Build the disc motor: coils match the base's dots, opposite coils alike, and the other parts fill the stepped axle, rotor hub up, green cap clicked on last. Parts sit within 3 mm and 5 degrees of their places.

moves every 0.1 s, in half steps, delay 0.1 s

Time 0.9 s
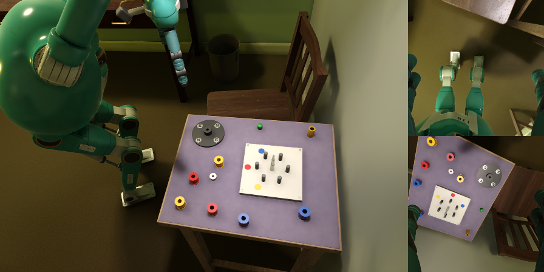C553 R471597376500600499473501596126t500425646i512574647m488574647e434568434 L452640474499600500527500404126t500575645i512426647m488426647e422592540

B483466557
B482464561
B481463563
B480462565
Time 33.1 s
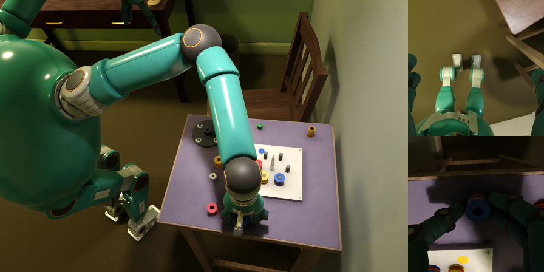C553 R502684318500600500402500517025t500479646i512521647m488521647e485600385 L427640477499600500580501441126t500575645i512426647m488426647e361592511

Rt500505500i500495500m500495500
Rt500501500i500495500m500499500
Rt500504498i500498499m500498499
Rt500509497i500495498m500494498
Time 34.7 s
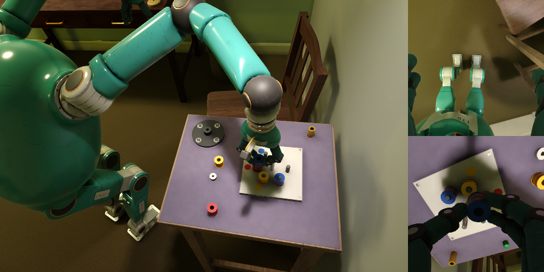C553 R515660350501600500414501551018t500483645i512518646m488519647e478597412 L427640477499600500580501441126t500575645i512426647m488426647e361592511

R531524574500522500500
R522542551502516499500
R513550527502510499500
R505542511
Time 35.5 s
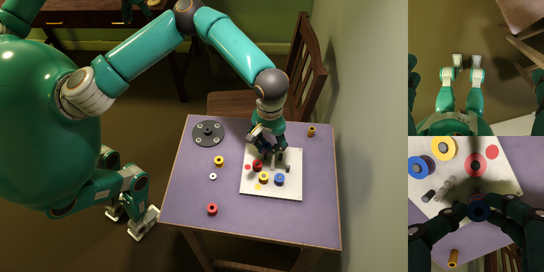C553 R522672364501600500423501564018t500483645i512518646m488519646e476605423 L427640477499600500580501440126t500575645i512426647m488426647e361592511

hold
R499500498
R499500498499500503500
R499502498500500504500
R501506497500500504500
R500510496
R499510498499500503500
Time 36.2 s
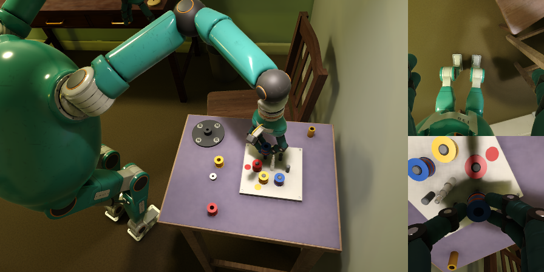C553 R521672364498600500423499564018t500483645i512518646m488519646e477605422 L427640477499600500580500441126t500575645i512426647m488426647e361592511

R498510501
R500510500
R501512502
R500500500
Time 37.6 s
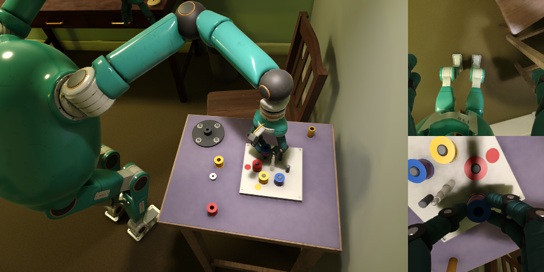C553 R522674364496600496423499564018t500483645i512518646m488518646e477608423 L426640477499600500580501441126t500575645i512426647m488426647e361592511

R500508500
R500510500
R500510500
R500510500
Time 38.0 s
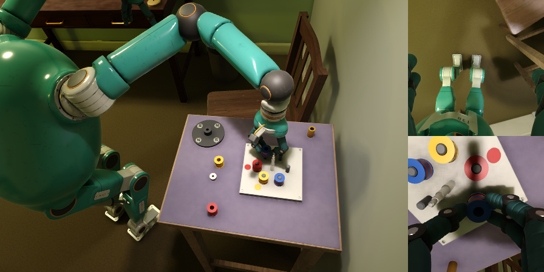C553 R522676364495600495423500564018t500483645i512518646m488518646e477609424 L427640477499600500580501441126t500575645i512426647m488426647e361592511

R500510500
R500508500
R500508500
R500510500
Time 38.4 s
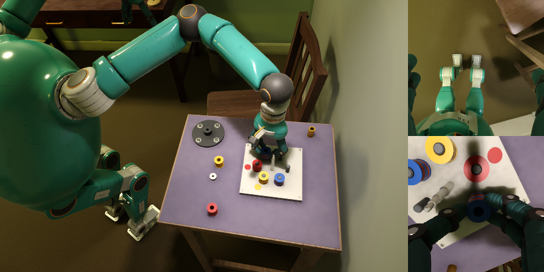C553 R522678364495600495423500564018t500483645i512518646m488518646e477610424 L427640477499600500580501441126t500575645i512426647m488426647e361592511

R500510500
R500508500
R500508500
R500508500
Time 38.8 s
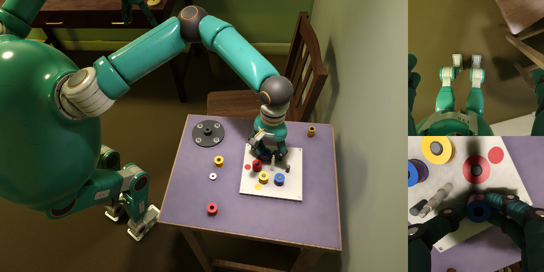C553 R522680364495600495423500564018t500483645i512518646m488518646e478611424 L427640477499600500580501441126t500575645i512426647m488426647e361592511

R500506500
hold
hold
R500500500t500511496i500491497m500492498
R500502500t500505498i500496499m500497499
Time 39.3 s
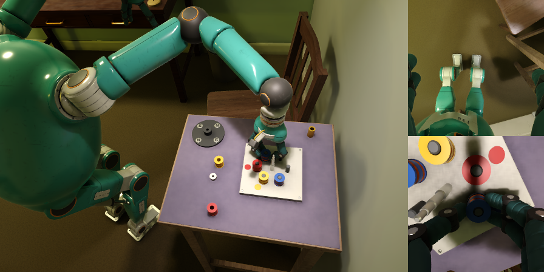C553 R522681364495600495423500564018t500483645i512518646m488518646e478612424 L427640477499600500580501441126t500575645i512426647m488426647e361592511

Rt500499500i500501500m500501500
Rt500498500i500502500m500502500
Rt500497500i500503500m500503500
R500498500t500496500i500504500m500504500
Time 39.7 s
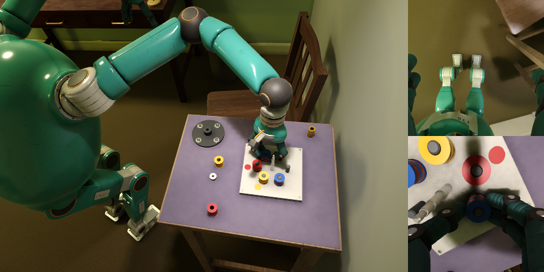C553 R522681364495600495423500564021t500481646i512519647m488520646e478612424 L426640477499600500580501441126t500575645i512426647m488426647e361592511

R500488500t500493500i500505500m500505500
R500474500t500495500m500503500
R500454500
R498440501i500501500
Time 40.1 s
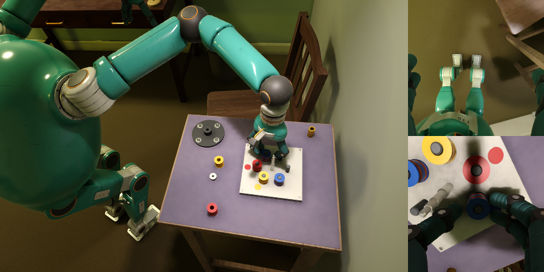C553 R522679364495600495423500564030t500476646i512523647m488524646e477611424 L427640477499600500580501441126t500575645i512426647m488426647e361592511

R491438500500504500500
R478444500502510499500
R448464498501522497500
R423484497500534496500
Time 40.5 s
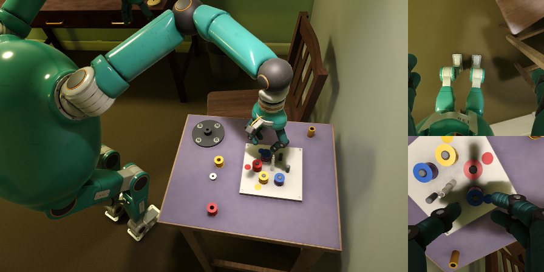C553 R520667364495600495425500566033t500474646i512525647m488525647e475605425 L427640477499600500580501441126t500575645i512426647m488426647e361592511

R408496498502540495500
R403504496503542496500
R404522495504540498500
R414538497503536496500
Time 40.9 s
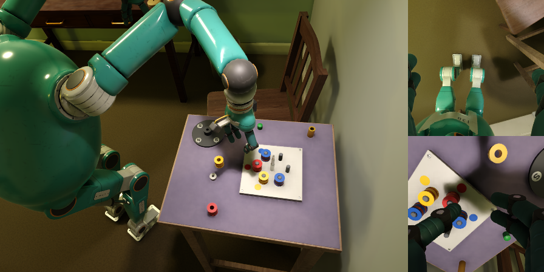C553 R503664363498600497443501582033t500474646i512525647m488525647e470602432 L426640477499600500580501441126t500575645i512426647m488426647e361592511

R439552498504526498500
R466558499502516499500e506518499
R486548498e507516497
R497532499e505512497
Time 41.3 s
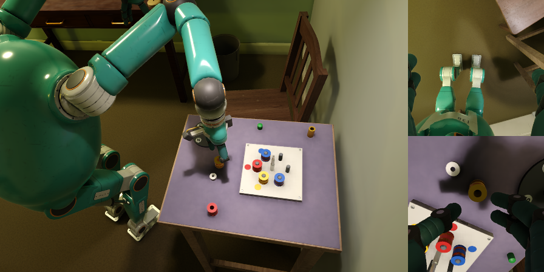C553 R487674363501600500465500594033t500474646i512525647m488525647e469605434 L426640477499600500580501441126t500575645i512426647m488426647e361592511

R500516500
hold
hold
hold
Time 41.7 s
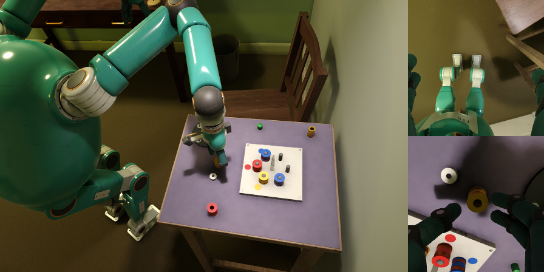C553 R487679362500600500466500594033t500474646i512525647m488525647e470607434 L427640477499600500580501441126t500575645i512426647m488426647e361592511

R502510499
R502520499
R502524499
R501520502
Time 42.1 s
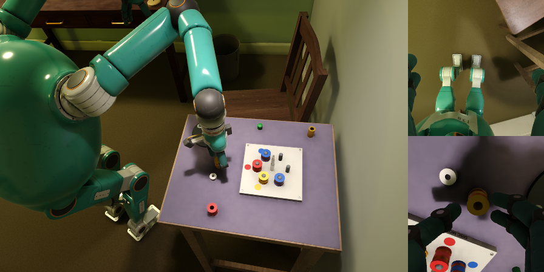C553 R487681362500600500465500594033t500474646i512525647m488525647e470608434 L427640477499600500580500441126t500575645i512426647m488426647e361592511

R501512502
hold
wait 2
R497500499t500505500i500495500m500495500
R497502499501500502500
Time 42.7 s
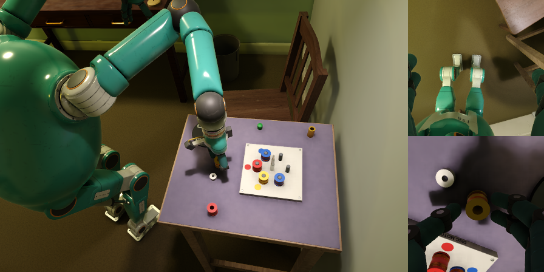C553 R487684363500600500465500594033t500474646i512525647m488525647e471610434 L427640477499600500580501441126t500575645i512426647m488426647e361592511

Rt500505500i500495500
Rt500505500i500495500m500495500
Rt500505500i500495500m500495500
Rt500501500i500495500m500498500
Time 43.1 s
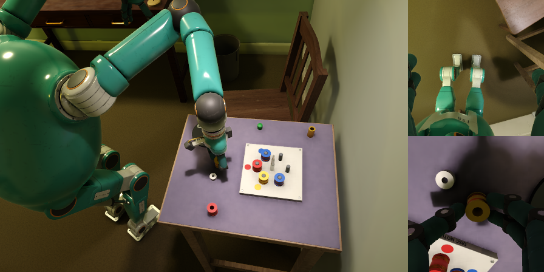C553 R487684362499600500465500594023t500480646i512519647m488520647e471610433 L427640477499600500580501441126t500575645i512426647m488426647e361592511

Rt500502499i500499499
Rt500507497i500496498m500495498
Rt500512495i500493497m500492497
R503492501500502500500i500493498
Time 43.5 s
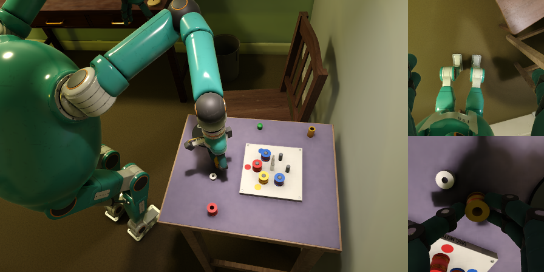C553 R487684362500600500465500594021t500480646i512518647m488519647e471610433 L427640477499600500580501441126t500575645i512426647m488426647e361592511

R509482500500504500500t500510497
R529464500500508500500i500493498
R550448498500516500500
R570436498500524500500
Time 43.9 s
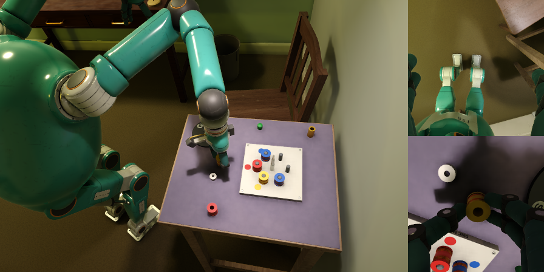C553 R488681363499600500468500595019t500482645i512517647m488519647e471608433 L426640477499600500580501441126t500575645i512426647m488426647e361592511

R585432497500528500500t500510496i500492497m500491497
R592436498499532498500t500512496i500491497m500490497
R592446498499532498500t500513495
R590466497500532500500
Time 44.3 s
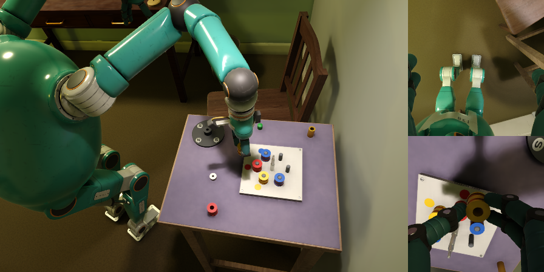C553 R504667362499600500485500599019t500482645i512517646m488519647e473606429 L427640477499600500580500441126t500575645i512426647m488426647e361592511

R590484497499532498500
R581504497501528497500m500489496
R565522497501522497500
R542538500501514497500
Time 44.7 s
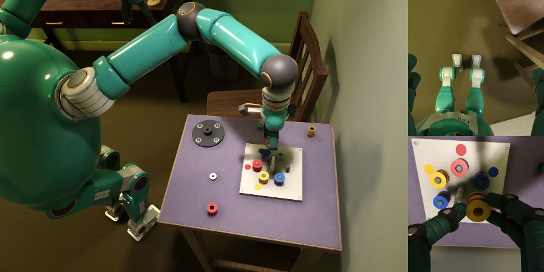C553 R526662362499600499511501599018t500482645i512517646m488519647e479608420 L427640477499600500580500441126t500575645i512426647m488426647e361592511

R520546499499506498500
R507538501
R500524500
R500512500500500500500
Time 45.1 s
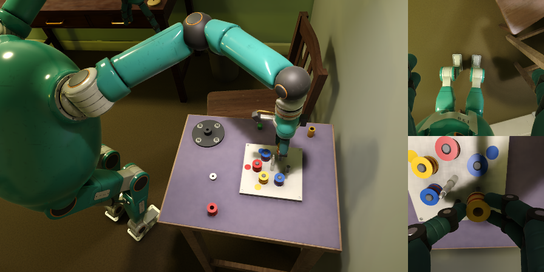C553 R532670362500600499517501598018t500482645i512517646m488518646e481613417 L427640477499600500580500441126t500575645i512426647m488426647e361592511

R500504500
hold
hold
hold
R498500501503500501500
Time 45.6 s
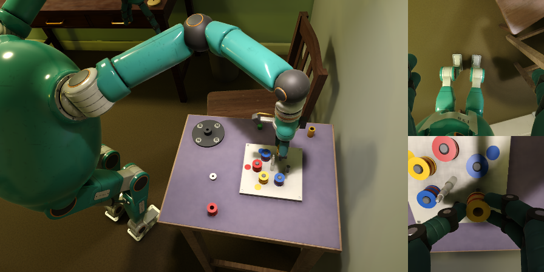C553 R531672362500600499517501598018t500482645i512517646m488518646e481613417 L427640477499600500580501441126t500575645i512426647m488426647e361592511

R498502501505500502500
R500506500506500504500
R500508500
R497510499
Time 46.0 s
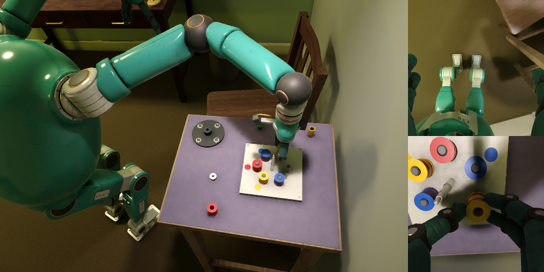C553 R531672362498600503517498598018t500482645i512517646m488518646e482613415 L427640477499600500580501441126t500575645i512426647m488426647e361592511

R498510501
R500510500
R500510500
R500510500
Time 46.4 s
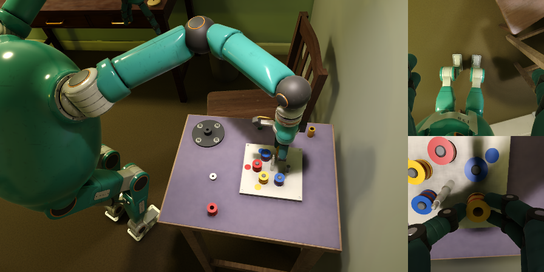C553 R531675362498600503517498598018t500482645i512517646m488518646e482614415 L427640477499600500580501441126t500575645i512426647m488426647e361592511

R500510500
R500510500
R500510500
R500510500
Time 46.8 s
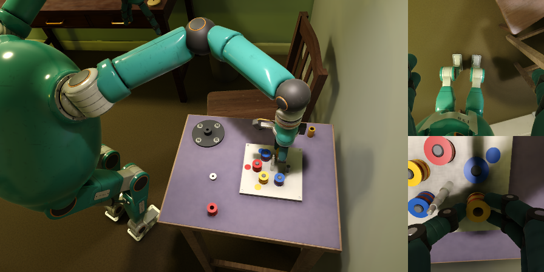C553 R531677362498600503517498598018t500482645i512517646m488518646e482615415 L427640477499600500580501441126t500575645i512426647m488426647e361592511

R498510501
R498510501
R500510500
R500510500
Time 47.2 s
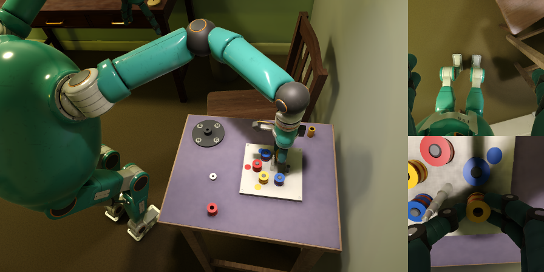C553 R531679362498600503517498598018t500482645i512517646m488518646e483616416 L427640477499600500580501441126t500575645i512426647m488426647e361592511

R500506500
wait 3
R500500500
R500502500
R500504500
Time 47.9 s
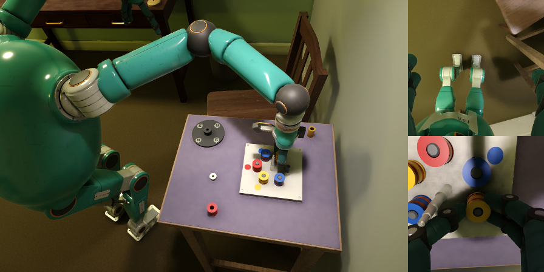C553 R531680362498600503517498598018t500482645i512517646m488518646e483617415 L427640477499600500580501441126t500575645i512426647m488426647e361592511

R500504500
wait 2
R500502500t500509497i500493498m500492498
Rt500503499i500498499m500497499
Rt500499500i500501500m500501500
Rt500498500i500502500m500502500
Rt500497500i500503500m500503500
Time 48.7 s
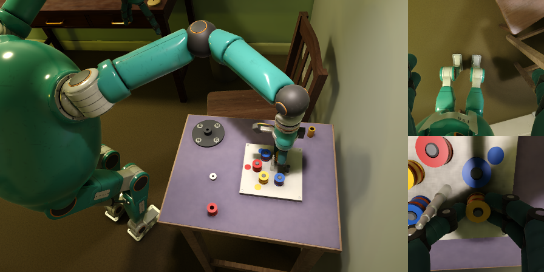C553 R531681362498600503517498598022t500480645i512519647m488520647e483617415 L426640477499600500580500441126t500575645i512426647m488426647e361592511

R500500500t500496500i500504500m500504500
R500488500t500494500i500506500m500505500
R500470500t500496500m500503500
R500446500i500503500
R499428498t500499500
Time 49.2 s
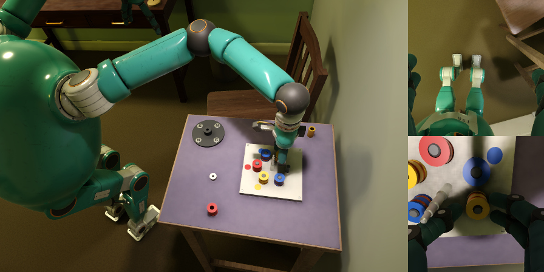C553 R531678362498600503517498598032t500475646i512524647m488524647e483616415 L427640477499600500580501441126t500575645i512426647m488426647e361592511

R493422495500502500500
R483430488500506500500
R459450471500514500500e492466497
R434472454500522500500
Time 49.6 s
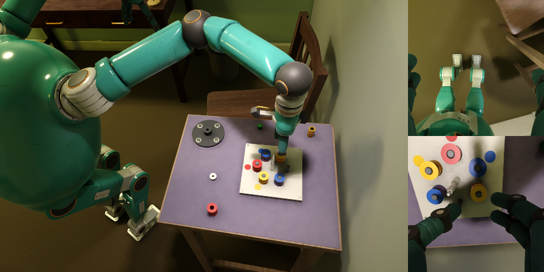C553 R530663361498600503519498598033t500474646i512525647m488524647e481609415 L427640477499600500580501441126t500575645i512426647m488426647e361592511

R417488442498530501500
R410498437498536501500
R408500433498540501500
R408502433498542501500
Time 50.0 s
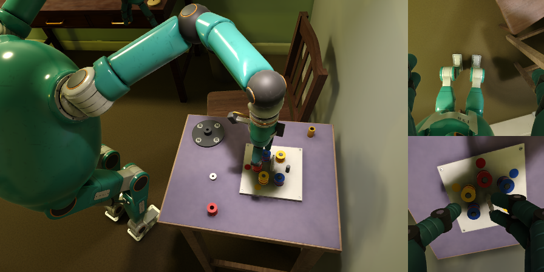C553 R516659351499600502536498593033t500474646i512525647m488524647e481605414 L426640477499600500580501441126t500575645i512426647m488426647e361592511

R409506435496542502500
R410514437496540502500
R413536440498534501500
R422558444497528499500
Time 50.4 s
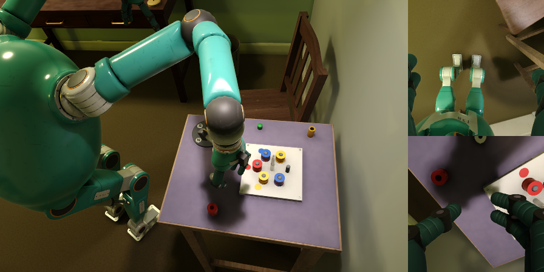C553 R493660335500600501566499575033t500474646i512525647m488524647e483606408 L427640477499600500580500441126t500575645i512426647m488426647e361592511

R446570462498518501500
R471570481498510501500
R488556494
R497536499
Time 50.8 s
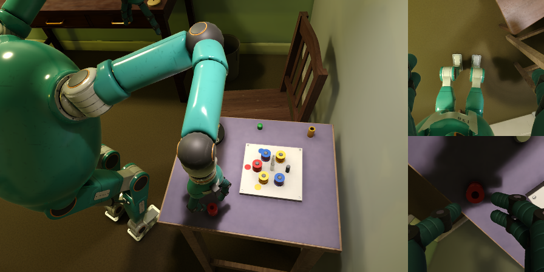C553 R481674326500600500576500565033t500474646i512525647m488524647e486609400 L427640477499600500580500441126t500575645i512426647m488426647e361592511

R500518500
hold
hold
hold
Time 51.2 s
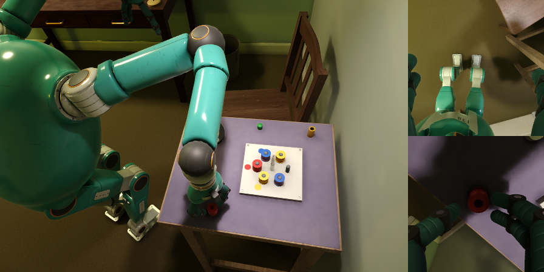C553 R481679326500600500577500564033t500474646i512525647m488524647e486610399 L427640477499600500580500441126t500575645i512426647m488426647e361592511

R503508501
R503518501
R503522501
R501520502
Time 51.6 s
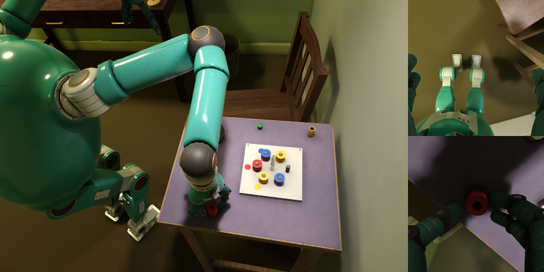C553 R481682326500600500577500564033t500474646i512525647m488524647e486611399 L427640477499600500580501441126t500575645i512426647m488426647e361592511

hold
R500504500
hold
hold
R499502498t500504500i500496500m500496500
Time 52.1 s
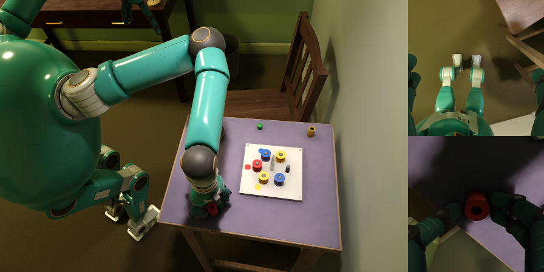C553 R481684326500600500577500564033t500474646i512525647m488524647e486611399 L427640477499600500580501441126t500575645i512426647m488426647e361592511

R499502498503498501500t500505500i500495500m500495500
Rt500505500i500495500m500495500
R500500500500500500500t500505500i500495500m500495500
Rt500505500i500495500m500495500
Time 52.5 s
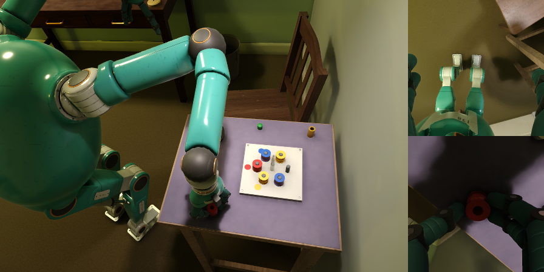C553 R481684326500600501576500565024t500479646i512520647m488520647e487611398 L427640477499600500580501441126t500575645i512426647m488426647e361592511

Rt500505500i500495500m500495500
Rt500502499i500498499m500498499
Rt500507497i500495498m500495498
Rt500512495i500492497m500492497
R503492501t500514495i500490497m500490497
